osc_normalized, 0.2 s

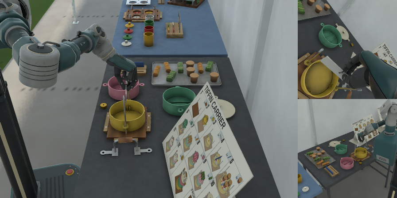R 425 -256 189, -4 -17 -98, 99 -13 -2, 0, tips 15 39 124, 23 54 125, 6 53 125, -10 43 56, -22 42 51. Base. Camera 259 -1294 867, 19 79 -58, 97 -25 -1

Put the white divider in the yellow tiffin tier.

[-0.002, -0.007, -0.236, -0.022, -0.010, -0.103, 1.00, 0.000, 0.000, 0.000, 0.000, 0.000, 0.000, 0.000, 0.000, 0.000, 0.000, 0.000, 0.000, 0.000, 0.000, 0.000, 0.000, 0.000, 0.000]
